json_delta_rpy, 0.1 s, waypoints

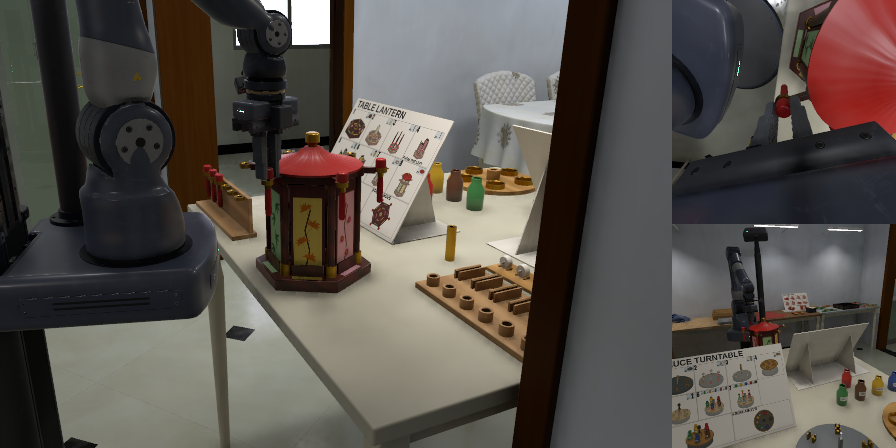R 266 109 229, -1 0 -100, 73 68 -1, 18. Base. Camera 216 -892 483, 16 93 -33, 99 -16 1

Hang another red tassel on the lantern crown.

{"arm": {"position": {"x": -0.1, "y": -0.1, "z": 0.7}, "rotation": {"roll": 0.1, "pitch": 0.1, "yaw": -0.6}, "grip": 0.31}, "base": {"forward": 0.4, "left": -0.5, "turn_left": 0.0}}
